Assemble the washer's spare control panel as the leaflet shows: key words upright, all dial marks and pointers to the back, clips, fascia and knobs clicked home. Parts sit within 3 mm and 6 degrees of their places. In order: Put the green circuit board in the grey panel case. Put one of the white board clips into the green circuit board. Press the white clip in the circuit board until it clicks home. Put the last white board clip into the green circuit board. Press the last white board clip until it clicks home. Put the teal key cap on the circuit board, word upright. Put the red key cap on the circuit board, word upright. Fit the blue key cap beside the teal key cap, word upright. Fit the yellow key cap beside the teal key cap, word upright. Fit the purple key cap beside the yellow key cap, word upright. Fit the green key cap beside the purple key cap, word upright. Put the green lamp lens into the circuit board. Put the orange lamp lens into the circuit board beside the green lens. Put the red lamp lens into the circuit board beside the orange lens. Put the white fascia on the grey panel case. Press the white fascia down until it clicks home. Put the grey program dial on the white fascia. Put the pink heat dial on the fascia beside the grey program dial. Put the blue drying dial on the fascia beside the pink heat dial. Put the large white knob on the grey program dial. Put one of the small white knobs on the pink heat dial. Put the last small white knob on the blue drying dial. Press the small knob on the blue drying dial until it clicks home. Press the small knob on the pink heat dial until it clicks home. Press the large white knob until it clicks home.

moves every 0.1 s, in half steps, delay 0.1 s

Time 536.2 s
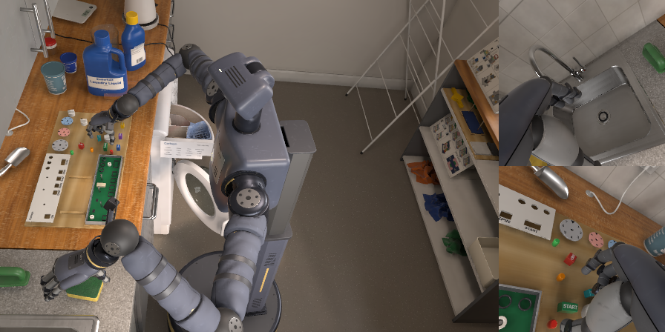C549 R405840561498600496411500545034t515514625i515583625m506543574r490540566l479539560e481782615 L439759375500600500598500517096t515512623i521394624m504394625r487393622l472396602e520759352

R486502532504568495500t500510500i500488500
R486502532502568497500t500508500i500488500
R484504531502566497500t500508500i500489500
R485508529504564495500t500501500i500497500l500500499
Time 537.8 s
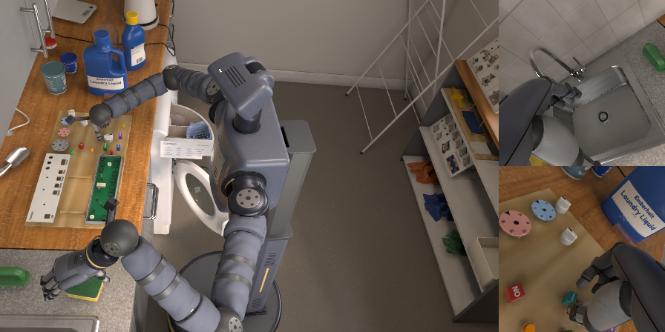C549 R400849572500600500468500595012t515528624i516565625m506543574r490541566l479539559e469795601 L439759375500600500598499517096t515512623i521394624m504394625r487393622l472396602e520759352

R500516500
R500508500
hold
hold
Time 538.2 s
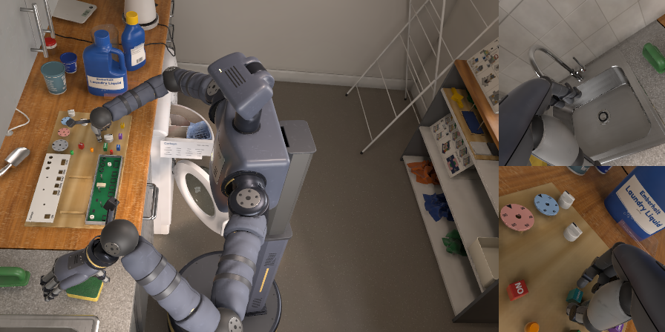C549 R400851572500600500468500595012t515528625i515566625m506543574r490540566l479539560e469796601 L439759375500600500598499517096t515512623i521394624m504394625r487393622l472396602e520759352

Rt500506500i500495500
hold
Rt500506500i501495500
Rt500503499m500500499r500500499
Ri500498499m500500498r500500498l500500499
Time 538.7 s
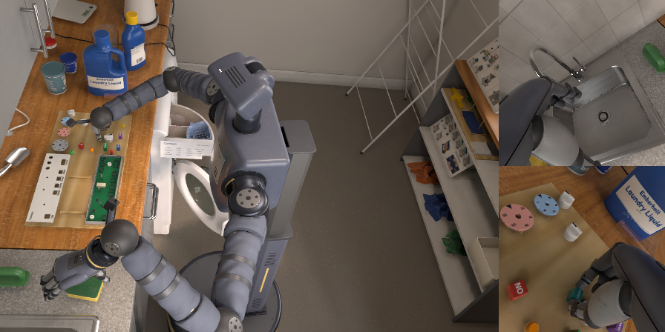C549 R400851572500600500468500595005t515533625i516562626m506543574r490540566l479539560e469796601 L439759375500600500598499517096t515512623i521394624m504394625r487393622l472396602e520759352

Rt500503499i500497499l500500498
R500498500m500500498r500500498
R500492500
R500490500
